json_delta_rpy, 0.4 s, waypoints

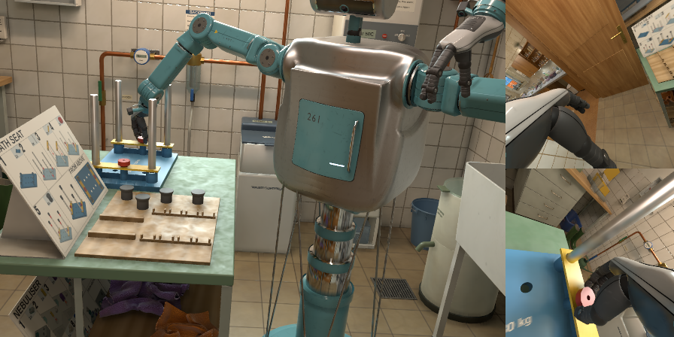R 124 -774 83, -15 3 -99, -26 -96 1, 37, tips 15 20 124, 21 73 126, 4 72 125. L 354 360 474, 1 0 -100, -97 26 -1, 96, tips 15 12 123, 21 -106 124, 4 -106 125. Base. Camera 1266 641 610, -75 -58 -33, -63 77 8

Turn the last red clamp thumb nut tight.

{"right": {"position": {"x": 0.2, "y": 2.7, "z": -0.9}, "rotation": {"roll": 4.8, "pitch": 17.9, "yaw": 46.5}, "thumb": {"thumb_x": -0.3, "thumb_y": 0.5, "thumb_z": 0.0}, "index": {"index_x": 0.0, "index_y": 0.1, "index_z": 0.0}, "middle": {"middle_x": 0.0, "middle_y": -0.3, "middle_z": 0.0}}, "left": {"position": {"x": -0.2, "y": -0.2, "z": 0.0}}}
